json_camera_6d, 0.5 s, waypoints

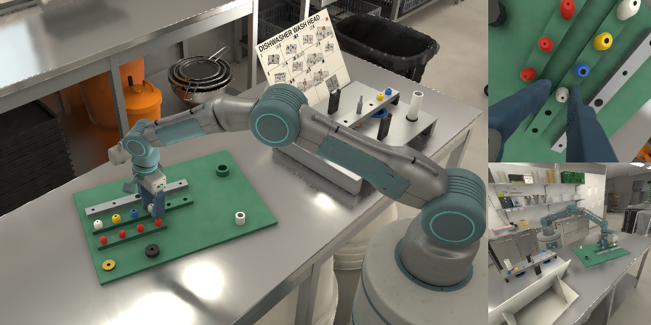R -268 118 1417, -7 71 70, -69 -54 48, 33. Base. Camera 1041, 1 -77 -64
{"arm": {"position": [-0.268, 0.118, 1.417], "rotation": [-0.717, 0.446, -0.535, -0.693, -0.539, 0.480], "gripper": 0.033}, "base": [0.000, 0.000, 0.000]}

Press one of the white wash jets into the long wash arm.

{"arm": {"position": [-0.269, 0.116, 1.416], "rotation": [-0.717, 0.446, -0.535, -0.693, -0.538, 0.480], "gripper": 0.000}, "base": [0.000, 0.000, 0.000]}
